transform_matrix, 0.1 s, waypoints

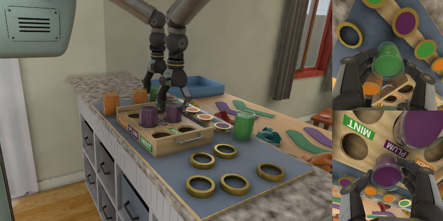R 490 -18 98, 0 0 -100, -51 86 0, 61, tips 0 -40 145, 23 31 146, 0 38 146, -23 31 147. L 577 246 89, 0 0 -100, 56 -83 0, 65, tips 0 43 145, 23 -33 147, 0 -40 147, -23 -33 147. Camera -21 -736 399, 52 78 -34, 84 -54 4
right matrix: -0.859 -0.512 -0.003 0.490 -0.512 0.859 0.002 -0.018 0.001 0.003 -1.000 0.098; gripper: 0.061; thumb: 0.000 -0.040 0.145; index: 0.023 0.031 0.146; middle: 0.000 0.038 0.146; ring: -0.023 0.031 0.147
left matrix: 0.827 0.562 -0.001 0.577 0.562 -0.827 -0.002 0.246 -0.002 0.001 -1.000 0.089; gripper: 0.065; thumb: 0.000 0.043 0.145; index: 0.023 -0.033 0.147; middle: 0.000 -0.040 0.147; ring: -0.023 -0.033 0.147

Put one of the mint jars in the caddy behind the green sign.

right matrix: -0.859 -0.512 0.001 0.490 -0.512 0.859 0.000 -0.018 0.000 0.000 -1.000 0.099; gripper: 0.046; thumb: 0.000 -0.012 0.138; index: 0.023 0.016 0.143; middle: 0.000 0.022 0.144; ring: -0.023 0.016 0.143
left matrix: 0.824 0.566 0.001 0.578 0.566 -0.824 -0.016 0.245 -0.009 0.014 -1.000 0.090; gripper: 0.046; thumb: 0.000 0.014 0.138; index: 0.023 -0.018 0.143; middle: 0.000 -0.024 0.144; ring: -0.023 -0.018 0.143
